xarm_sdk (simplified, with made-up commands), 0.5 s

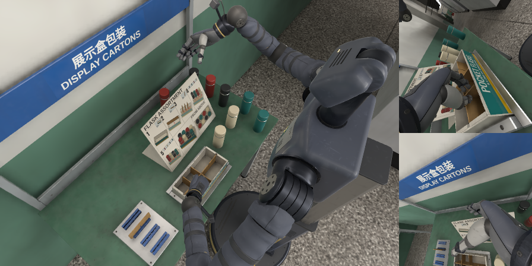R 556 -126 1348, 4 86 -51, 89 -26 -37, 96, tips 15 -12 123, 21 106 124, 4 106 125, -13 107 122, -28 104 102. L 354 145 899, 39 -18 -90, 16 98 -12, 14, tips 15 -32 125, 24 -61 125, 6 -61 126, -10 -40 63, -22 -40 58. Base. Camera 178 531 2024, 23 -48 -85, -87 -49 4
right.set_servo_cartesian([555.9, -126.4, 1348.2, -144.1, -50.9, 44.5])
right.set_gripper_position(850)
right.move_thumb(14.9, -12.1, 123.1)
right.move_index(21.1, 105.6, 124.2)
right.move_middle(3.9, 106.3, 125.3)
right.move_ring(-12.5, 106.7, 121.6)
right.move_little(-28.1, 104.4, 102.2)
left.set_servo_cartesian([354.1, 144.7, 898.6, -172.4, 24.4, 173.7])
left.set_gripper_position(120)
left.move_thumb(14.5, -32.5, 124.8)
left.move_index(23.6, -61.0, 125.4)
left.move_middle(6.2, -61.1, 125.6)
left.move_ring(-9.6, -40.5, 63.3)
left.move_little(-21.7, -39.7, 58.4)
base.move(0.0, 0.0, 0.0)

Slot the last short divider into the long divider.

right.set_servo_cartesian([555.6, -126.6, 1348.2, -144.1, -50.9, 44.5])
left.set_servo_cartesian([374.5, 183.5, 931.6, -172.5, 24.3, 189.3])
left.set_gripper_position(131)
left.move_thumb(14.5, -31.8, 124.8)
left.move_index(23.6, -62.0, 125.5)
left.move_middle(6.6, -61.1, 125.6)
left.move_ring(-9.6, -40.4, 65.8)
left.move_little(-21.5, -38.7, 59.7)
base.move(0.1, 0.0, 0.0)
